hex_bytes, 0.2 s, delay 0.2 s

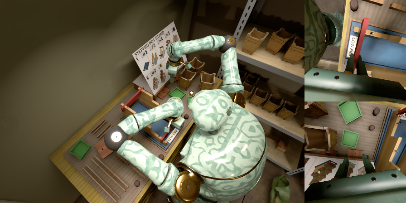R 104 735 688, 0 100 0, -30 0 -95, 41. L 83 824 399, 0 100 0, -79 0 62, 9. Base. Camera 1739, -2 82 57, 100 3 0

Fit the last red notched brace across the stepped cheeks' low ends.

800800800800800800A177FF7FA877800800800FFA800800800
